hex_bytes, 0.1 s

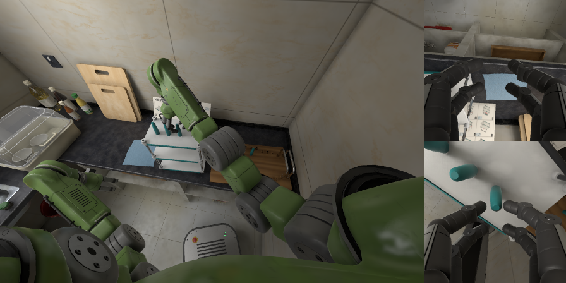R -158 498 441, 0 100 0, 81 0 58, 21, tips 18 -19 147, 18 18 147, -18 18 146, -18 -18 146. L -484 653 219, 2 97 23, -99 0 11, 32, tips 18 24 146, 18 -24 147, -18 -24 146, -18 24 146. Base. Camera 900, 0 81 58, 100 0 0

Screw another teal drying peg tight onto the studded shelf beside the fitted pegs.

80881D81A8027FA66FD59800800800800800800800800800800800800800800800800800800BEF800800800800800800800800800800800800800800800
